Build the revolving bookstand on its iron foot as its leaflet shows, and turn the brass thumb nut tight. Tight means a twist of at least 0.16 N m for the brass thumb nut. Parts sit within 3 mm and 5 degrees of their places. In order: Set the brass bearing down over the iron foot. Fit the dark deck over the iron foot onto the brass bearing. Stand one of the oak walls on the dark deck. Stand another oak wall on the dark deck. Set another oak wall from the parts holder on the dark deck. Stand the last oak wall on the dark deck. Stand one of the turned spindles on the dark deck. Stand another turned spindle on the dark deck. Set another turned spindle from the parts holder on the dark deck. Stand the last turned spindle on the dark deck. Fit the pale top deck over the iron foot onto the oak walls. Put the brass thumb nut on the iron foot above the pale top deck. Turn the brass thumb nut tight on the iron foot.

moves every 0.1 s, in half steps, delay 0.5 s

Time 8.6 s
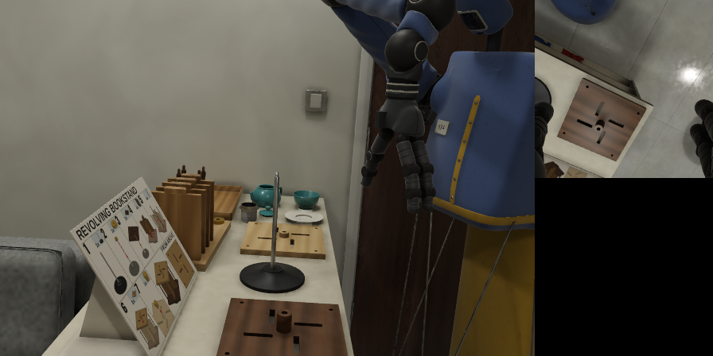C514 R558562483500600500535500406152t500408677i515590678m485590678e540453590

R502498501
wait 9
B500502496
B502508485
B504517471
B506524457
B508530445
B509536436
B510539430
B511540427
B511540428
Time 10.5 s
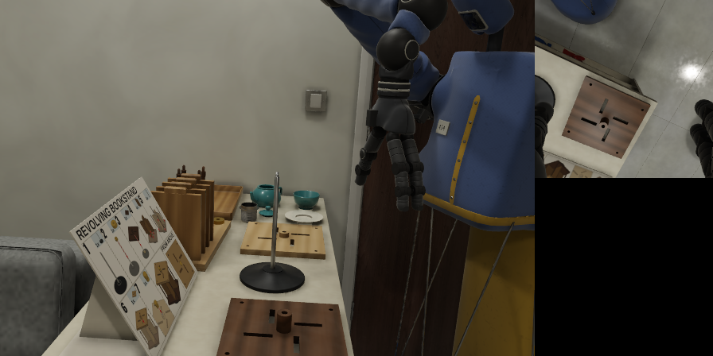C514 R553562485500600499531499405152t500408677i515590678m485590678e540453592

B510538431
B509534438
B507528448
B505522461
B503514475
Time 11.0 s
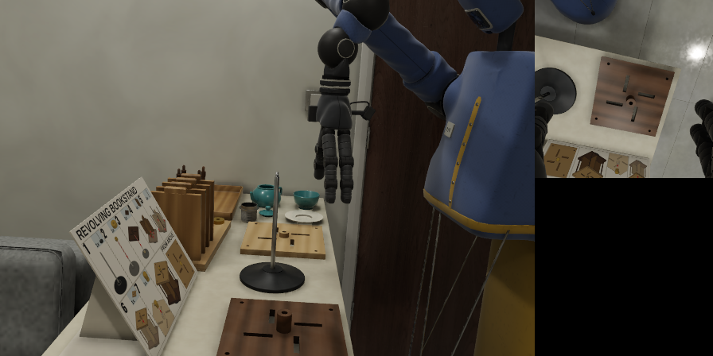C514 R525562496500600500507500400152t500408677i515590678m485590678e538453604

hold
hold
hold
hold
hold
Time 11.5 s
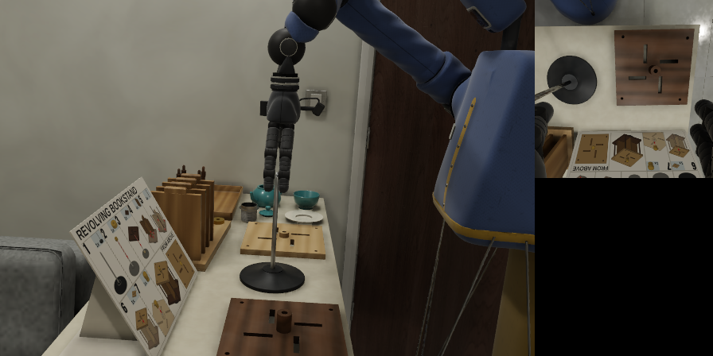C514 R503563512500600500486500401152t500408677i515590678m485590678e539453614

R499482506t500504500i500496500m500496500
R494468522500498500500t500512500i500488500m500488500
R484482559499496502500
R473508598501494503500t500510499i500490499m500489499
R465526618501492503500t500508499i500490499m500490499e487506600
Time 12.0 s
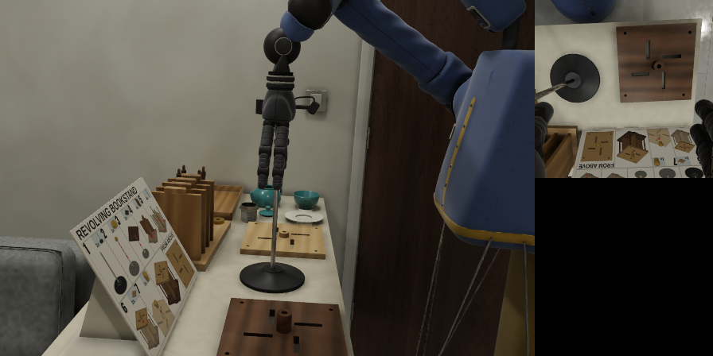C514 R502562514500600500484500401152t500408677i515590678m485590678e539453615

R464534622499490502500t500507500i500489500m500489500e490508603
R464536620499490502500t500506500i500488500m500488500e494510603
R464536620501492503500t500506500i500487500m500487500e496514599
R465534618500492504500t500507500i500488500m500488500e498516594
R463534617500492504500t500508500i500488500m500488500e503516594
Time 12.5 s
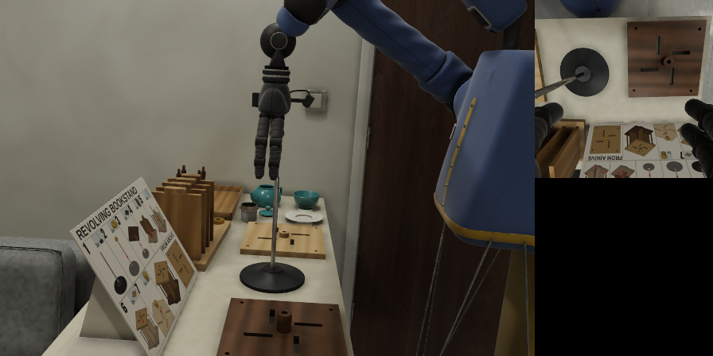C514 R498560525499600500487500401135t500420677i515578678m485578678e539451626

R463534619501492503500t500508500i500488500m500488500e505518588
R463536619501492503500t500509500i500488497m500488497e507520585
R463536617501492503500t500509500i500488492m500488492e509522586
R464534616500490504500t500510500i500488487m500487486e512524583
R463534617500490504500t500510500i500495493m500495493e516524580
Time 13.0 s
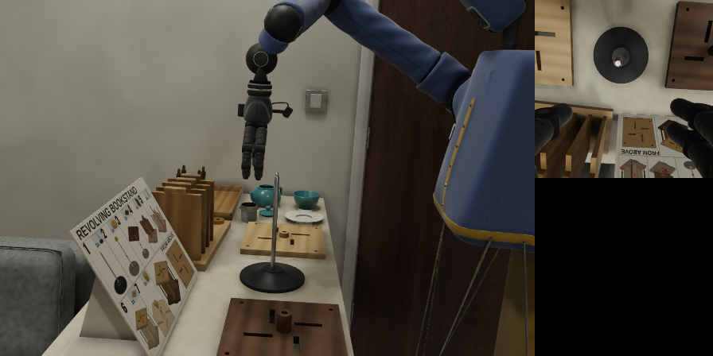C514 R488570559496600499495499400106t500431677i515560678m485560678e538454654

R463534619501492503500t500510497i500496493m500496493e516524576
R462534617500492504500t500512490i500498495m500499496e517526574
R462534617500492504500t500512486m500498496e517528572
R463536617500492504500t500509494i500498499m500498499e519530568
R463536617500492504500t500508501i500493498m500493498e519530564
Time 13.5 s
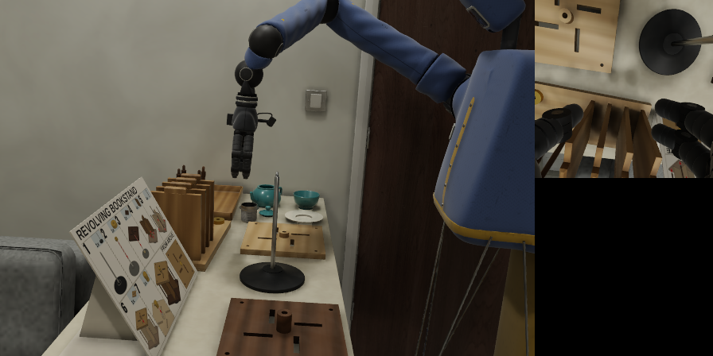C514 R478581592494600498504498400074t500444677i515541671m485540671e541458679

R465542614501492503500t500499502i500500499m500500499
R467550606500492504500t500500495i500501500m500502500e508566568
R473566582500494504500t500502496i500499499m500499499e499580559
R482582558501496503500t500499497i500502501m500502501e490570535
R491588529t500499497m500501500e482566516
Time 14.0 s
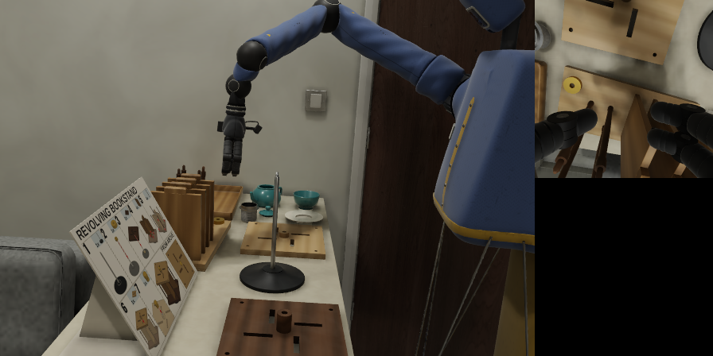C514 R468591625492600497512498401052t500461665i515536662m485536663e547465700

R498594510e478588519
R502596501e477592516
R501594498e480576506
R501576498e483554499
R503556497t500502498i500498498m500498498e489540499
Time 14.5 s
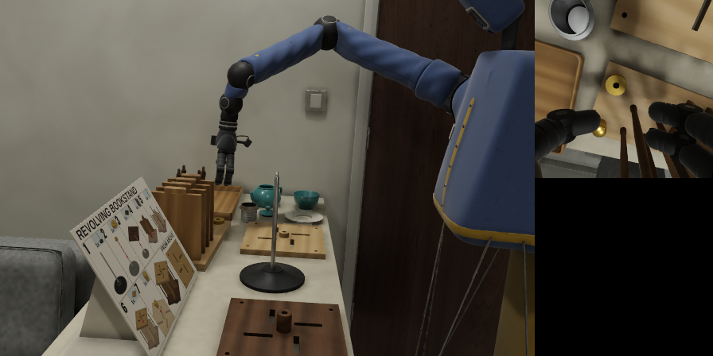C514 R460608651490599495519497402047t500464664i515534662m485534662e549479714

R503526497t500503499i500499500m500499500
Rt500502498i500499498m500499498
R501496498t500502500i500499500m500499500
Rt500505499i500496499m500496499
Rt500499500i500501500m500501500
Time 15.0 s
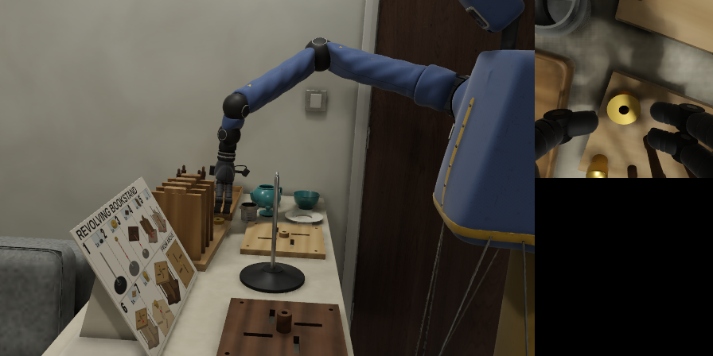C514 R459633653490599496519498402051t500463661i515536663m485536662e544498717

Rt500501499i500498498m500498498
Rt500497500i500501499m500502499
Ri500501499
R502494496
R503494497
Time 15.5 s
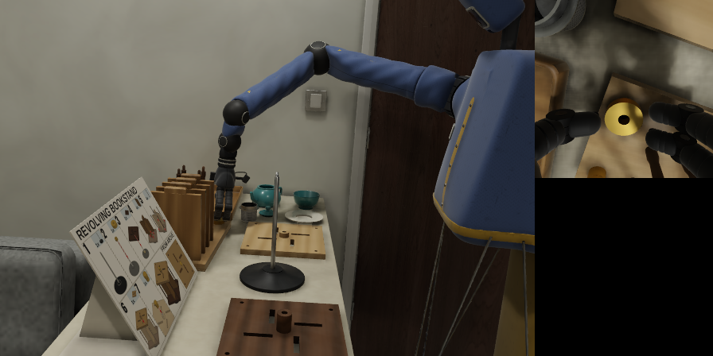C514 R459637653489599496519498402045t500466659i515534661m485533661e543501717

R503494497
hold
hold
hold
R495508497i500499500m500499500
R489520499502500501500t500502500i500498500m500498500
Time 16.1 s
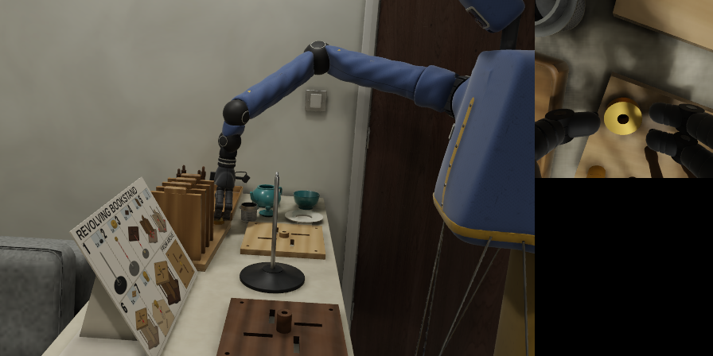C514 R459637653489599496519498402047t500465659i515534660m485534660e543500717

R493526501t500500501i500499500m500499500
R498522499t500502499i500498499m500498499
R501516498t500499499i500501500m500501500
R501516498t500506500i500497501m500496500
R503514499m500496501
hold
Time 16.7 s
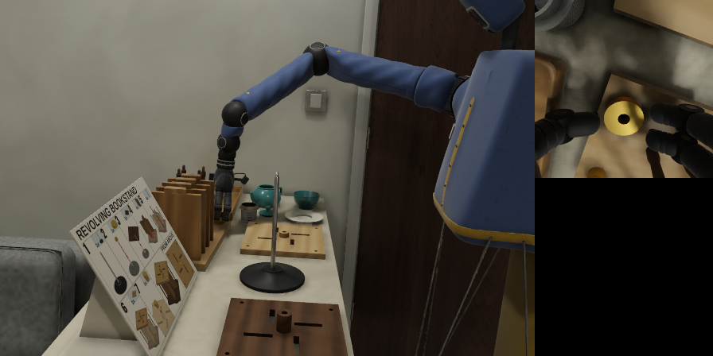C514 R458639653489599497519499402046t500465659i515534660m485534660e542502716

Rt500498501m500496500
Ri500497503m500495500
Rm500501500
Rm500501500
Ri500498503
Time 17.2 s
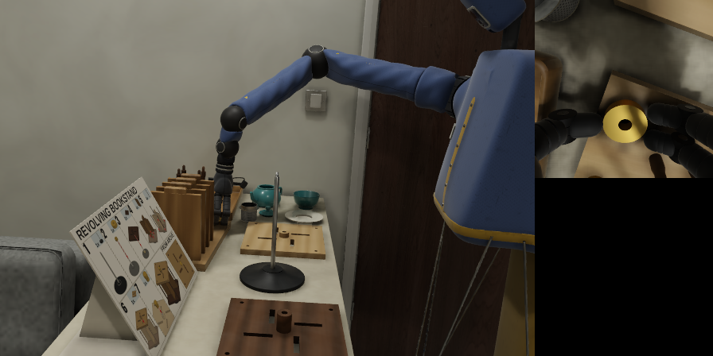C514 R458642653489599497519499402039t500469657i515532657m485531660e541504715

hold
hold
Ri500498503
hold
Rt500501502i500502503m500499500
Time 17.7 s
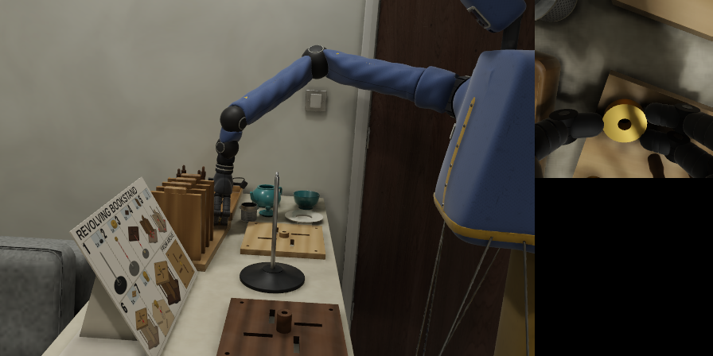C514 R458642652490599497519499402038t500469657i515529657m485528660e541504715

Rt500504500i500499502m500496499
Rt500507499i500496501m500494498
Rt500507498i500495500m500493497
Rt500507499i500494501m500494498
hold
R503508499
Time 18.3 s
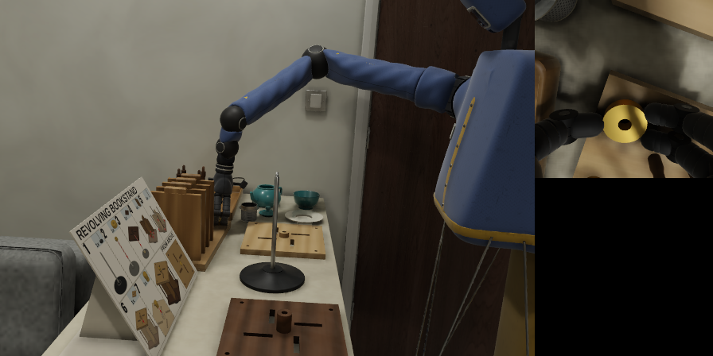C514 R458642652490599497518499402037t500469657i515529657m485528660e541504715

R503494499
R502478501e504488502
R502454501e509472504
R505430494i500494498m500494498e513462506
R516410470e510456498
R528402445e506448487
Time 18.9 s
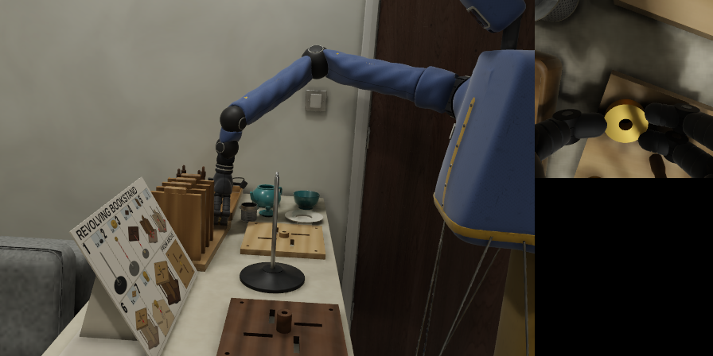C514 R458642653490599497519499402033t500472657i515529657m485526659e541504715

R539408421e500450476
R544418406501498498500e494454466
R549424399e490458460
R550426397e489458457
R550428397e488460455
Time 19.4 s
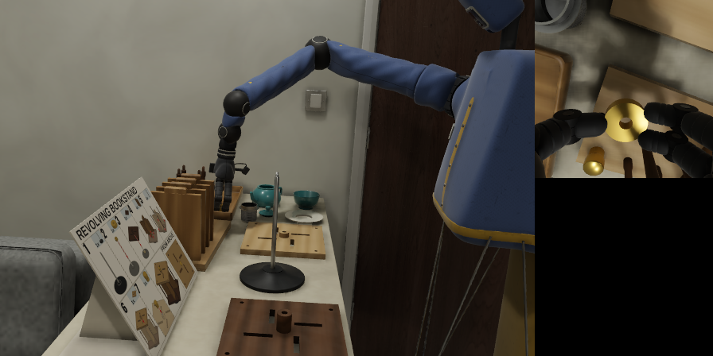C514 R459626649489599497519499402033t500472658i515529659m485526660e544496716

R550426397500498500500e488460450
R550428397e489460447
R550428396t500506497i500493497m500495498e491458443
R550428397
R550426397499498497500
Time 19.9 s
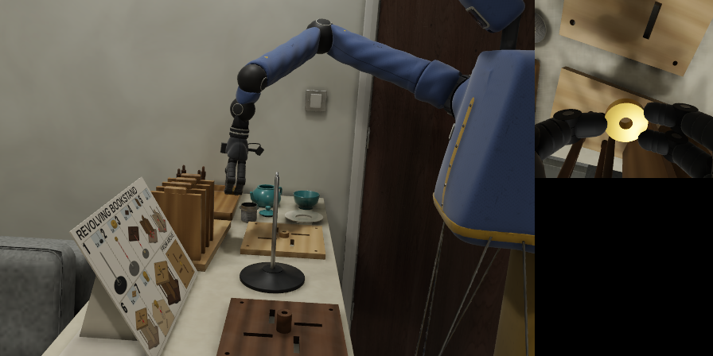C514 R471605624489599497519499402033t500472658i515529659m485526660e543482707

R550428397
R550426397e497456430
R550426397e499454427
R549428399500498500500e500458428
R546436400e500466428
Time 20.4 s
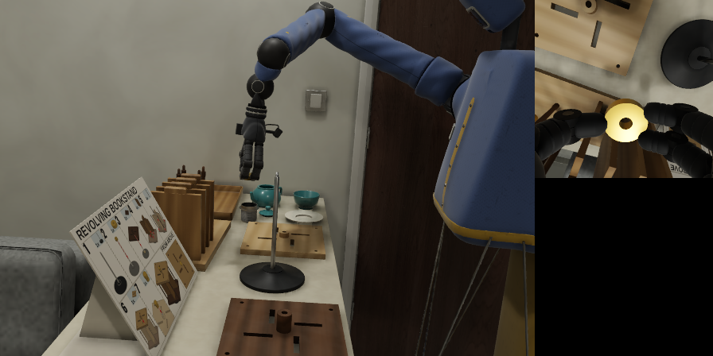C514 R484586596488599497520499402032t500472658i515529659m485526660e541469692

R543446407e499474431
R531480437e493492453
R517512468
R505518489
R502506496
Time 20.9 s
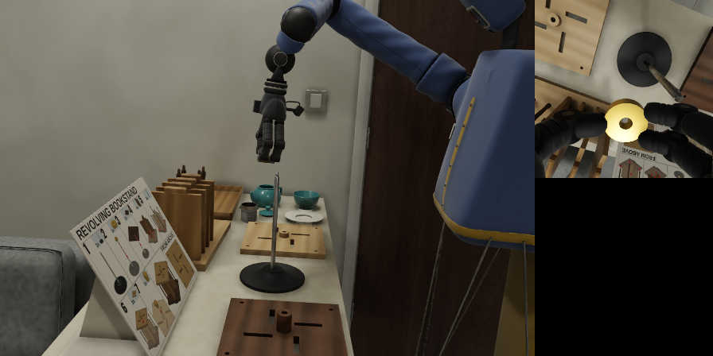C514 R496567569488599497522499402032t500472658i515528659m485526660e540456673

hold
Rt500506498i500492496m500496499
hold
hold
R501500498
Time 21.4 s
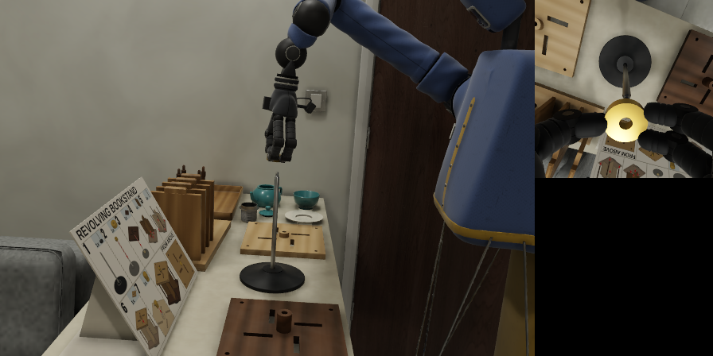C514 R501565557489599497522499402032t500472658i515528659m485526660e539454662

hold
hold
hold
R506514496499500497500
R511530496497500492500
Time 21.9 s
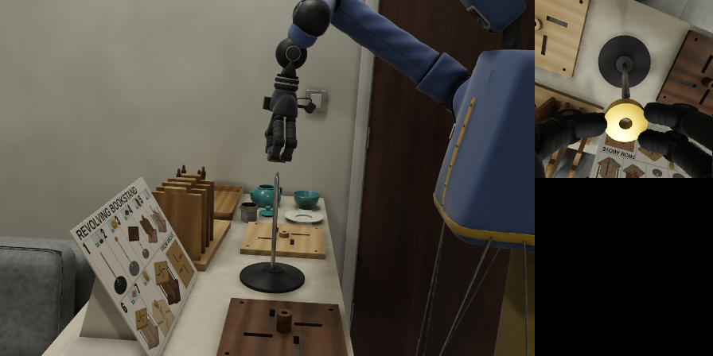C514 R502565557489599496522499402033t500472658i515528659m485526660e539454662

R510538498
R505534498499500497500
R505532498
R503530497e491518500
R503528499498500504500
R503528499498500510500
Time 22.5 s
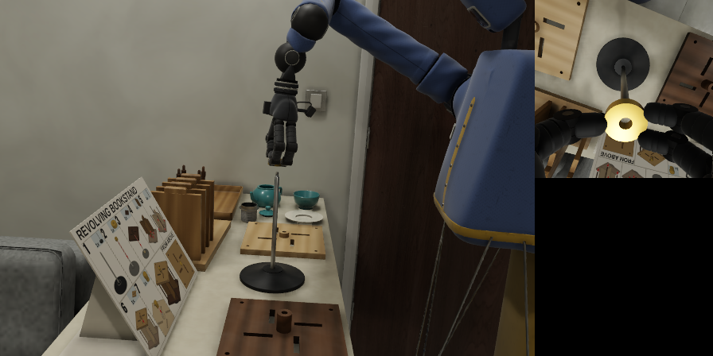C514 R503569557491600495522497402033t500472658i515528659m485526660e537457663

R503530499495500520500
R505534498494502528500
R505536498491502533500
R505542498490500535500e492516503
R507558499494500528500e484528492
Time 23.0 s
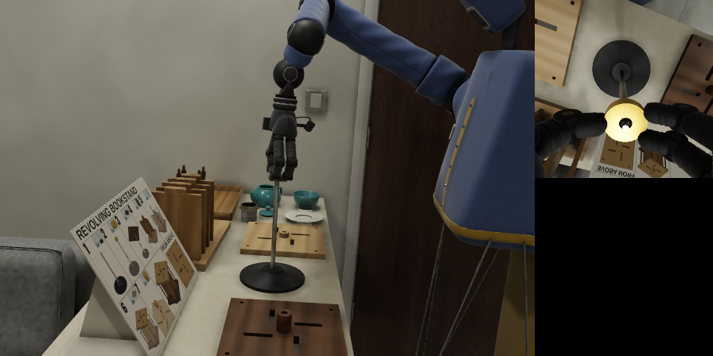C514 R503578557492600494522496402033t500472658i515528659m485526660e534463663

R508576497496500518500e475548486
R503592497498500510500t500508498i500490496m500496500e469564486
R503598497e467572485
R503600497e467578485
R503600497e470580488
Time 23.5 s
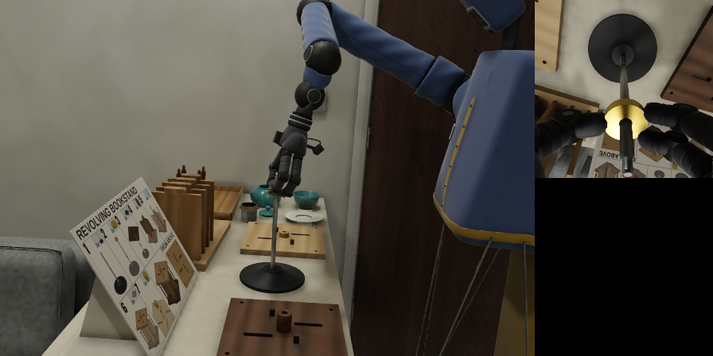C514 R503588557467594489522496402032t500472658i515528659m485526660e533466665

R503596499e474578490
R503588499e478574490
R503566497e485558495
R503546497e490542498
R503532497e493530501
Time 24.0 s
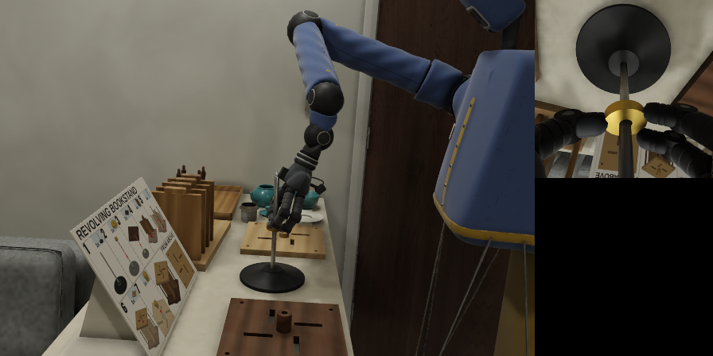C514 R503613557459590487522496403031t500472659i515528659m485524661e525482660

R503526499e495526502
R503514499
hold
hold
R502498496t500504498i500495498m500498499
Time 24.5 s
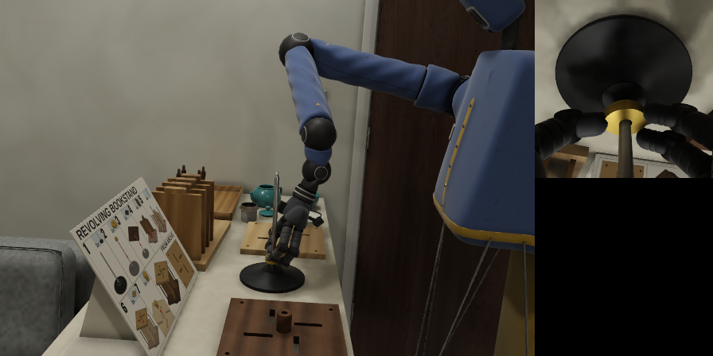C514 R503634557459590487522496403031t500472659i515528659m485524661e520498657

Rt500499500i500499500m500499500
Rt500498500i500502500m500502500
Rt500497500i500503500m500503500
Rt500497500i500505500m500505500
Rt500493500i500507505m500511499
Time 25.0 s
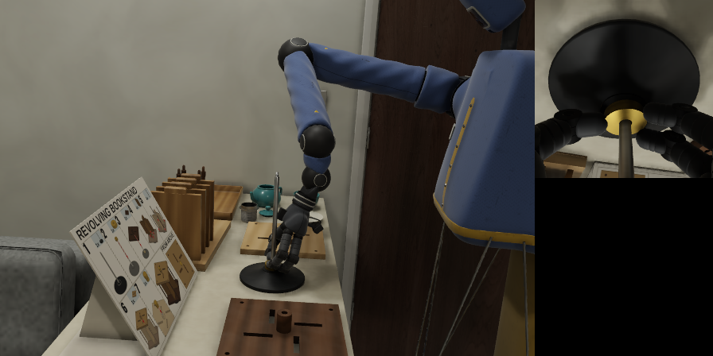C514 R503638557459590487522496403031t500472659i515528659m485524661e519501657

Rt500495499i500505502m500509499
Ri500502500m500506499
Rt500499500
hold
R511494501
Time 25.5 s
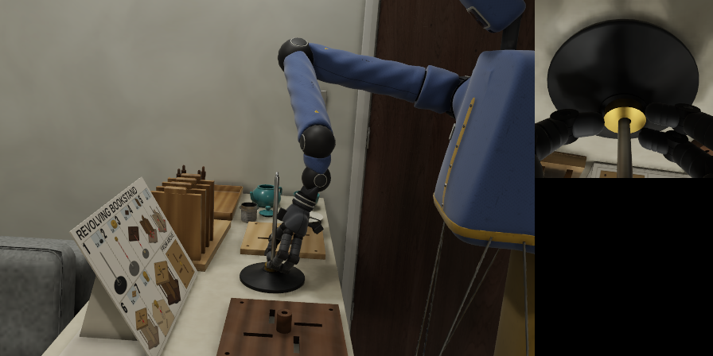C514 R503638557459590487522496403038t500468659i515531659m485527661e519501657

R529486504
R543474507
R552466511e506470501
R544446509t500501500m500499500e512452503
R525418503t500504499i500497499m500497499e519436511
R509394500t500501500i500499500m500499500e528420522
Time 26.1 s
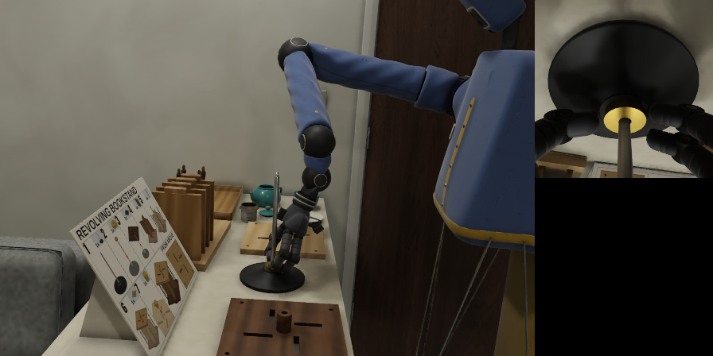C514 R504638557459590487522496403048t500464659i515534660m485535660e520501657

R503380499t500504499i500497500m500497499e534410527
R501374498t500501500i500499501m500498500e538412527
R500372496e542412533
R500372496e547414533
R499372497e548422529
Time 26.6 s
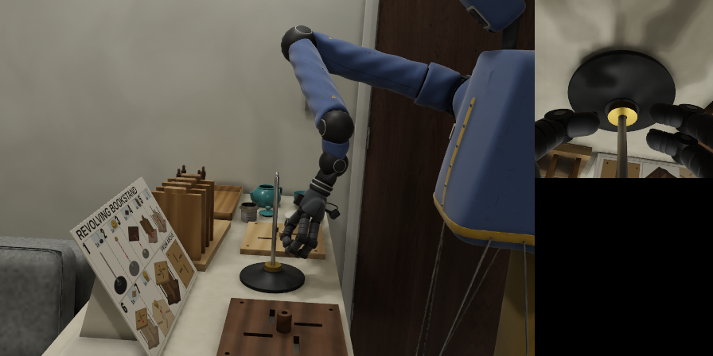C514 R514625559459590487522496403047t500465659i515534660m485534660e522489657

R500374496e549428527
R500376491e550430525
R499400469501498503500
R496444428498492508500
R494498398499488511500
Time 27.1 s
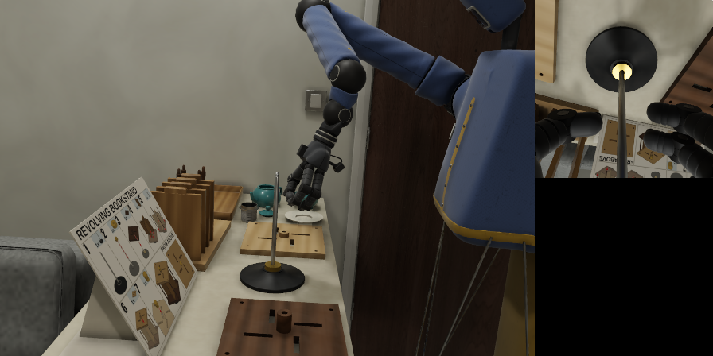C514 R514592559459590487522496403042t500467658i515532660m485531660e534464664

R490544392499488511500e466526401
R493570396497488512500e463540399
R497576397497486512500e461550403
R497574397496486514500e464558402
R497576397494488513500e467564403
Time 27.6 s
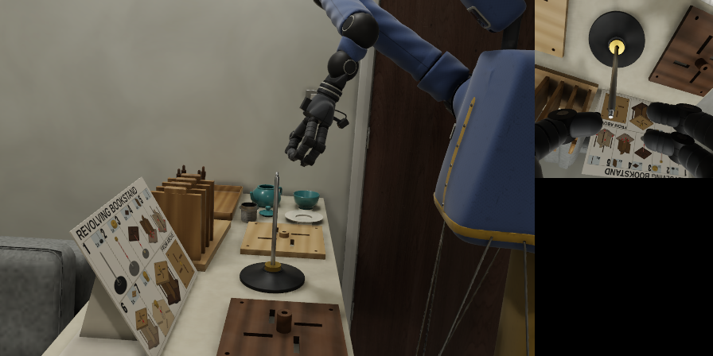C514 R514564552457589485525496403042t500467658i515532660m485531660e543448663

R495574396494488513500e470566407
R495576396495486511500e476568409
R496578399495486511500e481568412
R495578401494488513500
R495580410495488511500
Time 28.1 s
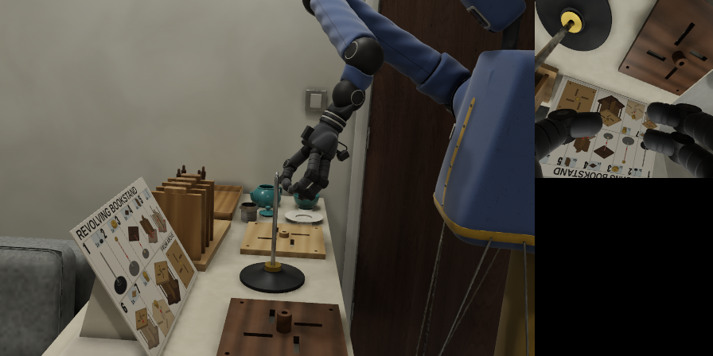C514 R511580524451585480536498407042t500467658i515532660m485531660e534458635

R497584426496490509500
R498582451495494506500e488570455
R501578474496496505500e484572477
R502572490e477584498
R503564499e474590514
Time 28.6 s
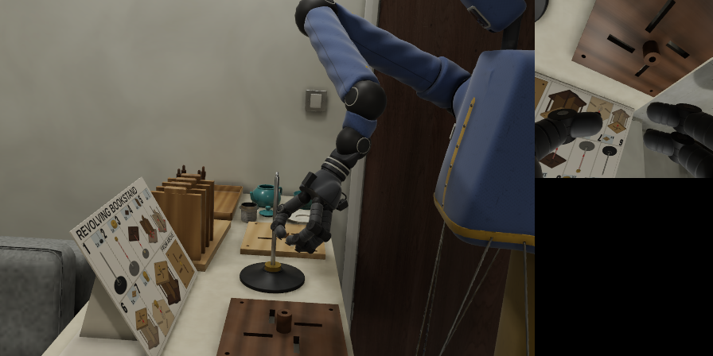C514 R508600497445579471546500411042t500467658i515532660m485531660e529474609

R504548502e476586520
R502526501e484556515
R502508501
hold
hold
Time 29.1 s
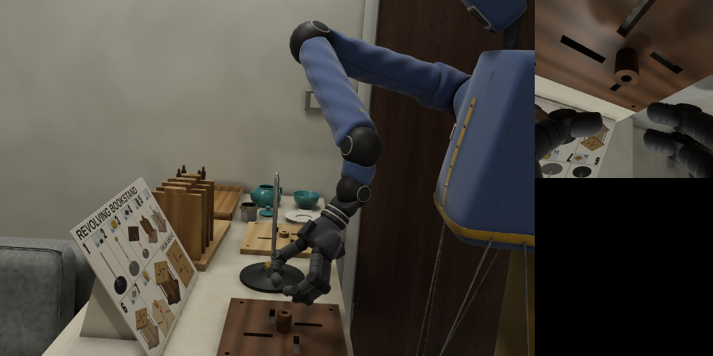C514 R507622484443575467551500414042t500467658i515532660m485531660e525494598

hold
hold
R501496503
hold
R501496503
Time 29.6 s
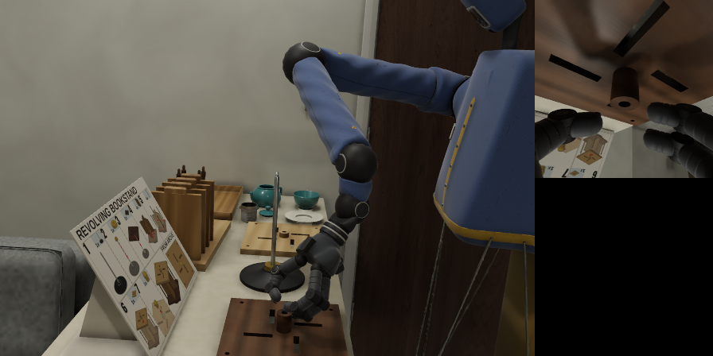C514 R507629485443575466551500414042t500467658i515532660m485531660e522506600

hold
hold
hold
R503510499t500501500i500499500m500499500e491534514
R501522498499500502500e485568524
R501530498e484586530
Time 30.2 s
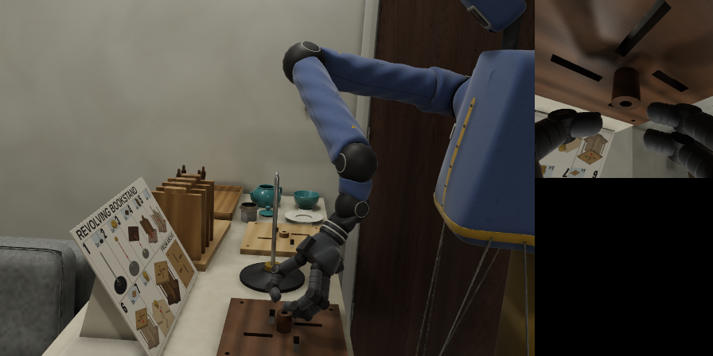C514 R507629485443575466551500414042t500467658i515532660m485531660e522506600

R502532501e487584527
R502530501e494572523
R503524499e495554515
R503512499e496530509
hold
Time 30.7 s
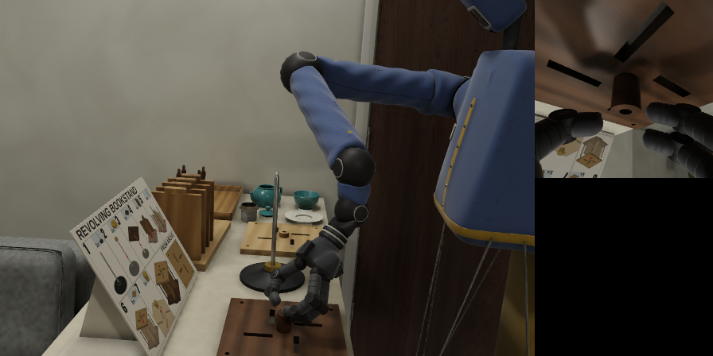C514 R507632485443575466551500414041t500468658i515531660m485531660e521512603

hold
R502498501t500504500i500496500m500496500
Rt500505500i500495500m500495500
Ri500495500
Rt500503500i500495500m500495500
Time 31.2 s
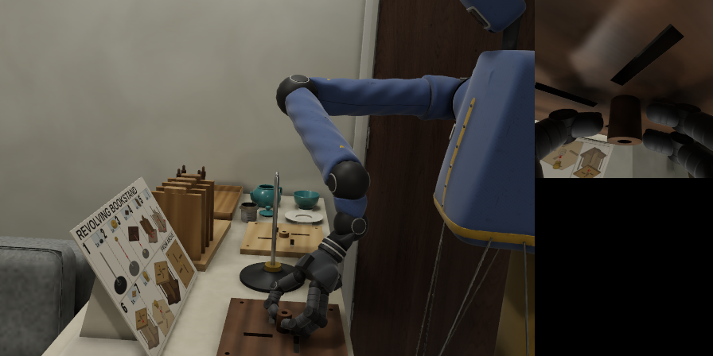C514 R507639485443575466551500414040t500468658i515531660m485530660e519528607

Rt500502500i500495500m500495500
Rt500502500i500499500
Rt500503500i500501500m500495500
Rt500504500m500495500
Rt500499499i500499499m500501500
Rt500504497i500493497m500496498
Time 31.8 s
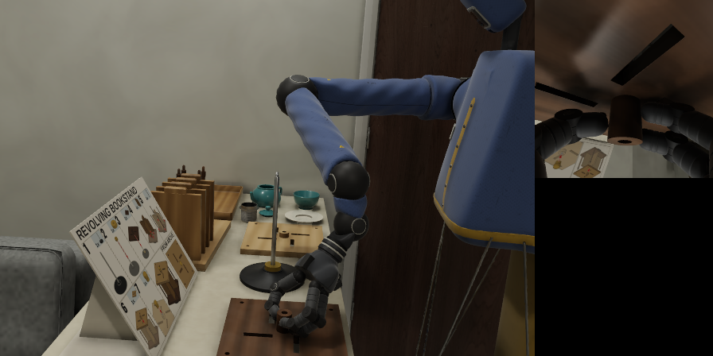C514 R507639485443575466551500414030t500473659i515526660m485525660e519528607

Rt500510494i500488495m500492495
Rt500513494i500487495m500489495
Rt500513494m500490495
Rt500514494i500487495m500489495
hold
Rt500515493i500485494m500488494
hold
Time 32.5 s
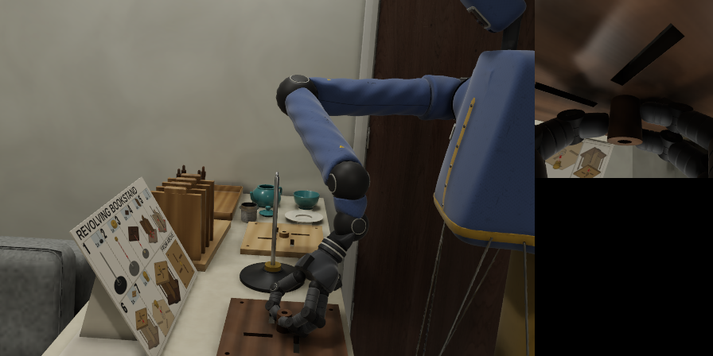C514 R507639485443575466551500414024t500476657i515524659m485520660e519528607

R504486500500498500500
R504476502
R502468501501500498500
R502470501
R503474499
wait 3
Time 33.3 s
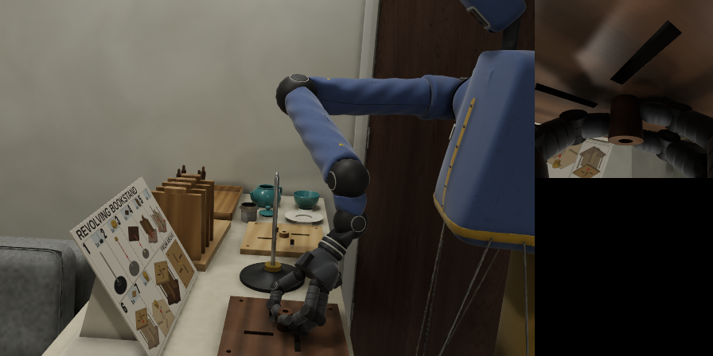C514 R507638485444575466551500414021t500477658i515524660m485518659e519527608

R504486502502500496500
R504480502504500491500
R502474501505500489500
R502474501505500489500
R502474501505500489500
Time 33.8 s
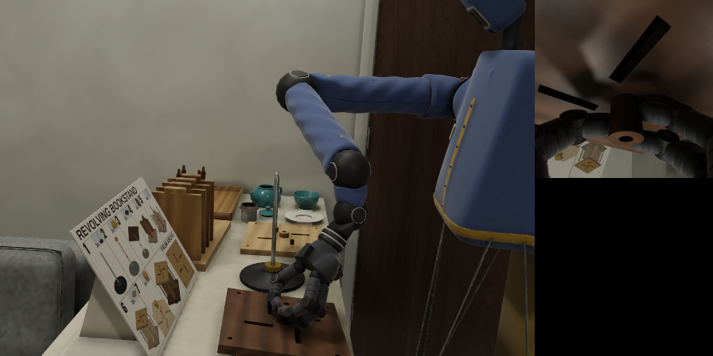C514 R507634485444576466551500414020t500478658i515523660m485517659e519525608

R502476501504500491500
R502482501503500495500
Re499496502
hold
hold
